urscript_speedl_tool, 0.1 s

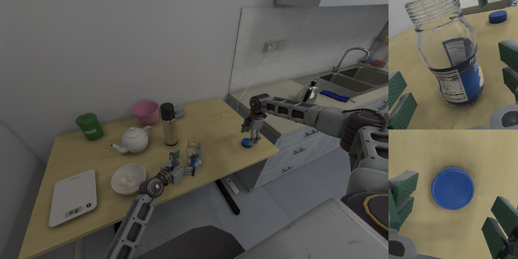R 317 625 656, 0 100 0, 19 1 -98, 91. L -31 609 481, 57 24 79, 81 0 -59, 109. Camera 1529, 0 66 75, 100 0 0

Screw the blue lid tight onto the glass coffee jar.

speedl(in_tool([0.006, -0.001, 0.095, 0.00, 0.00, 0.00]), a=5) # right
rq_move(47) # right
speedl(in_tool([0.003, -0.008, 0.138, 0.00, 0.00, 0.00]), a=5) # left
rq_move(8) # left
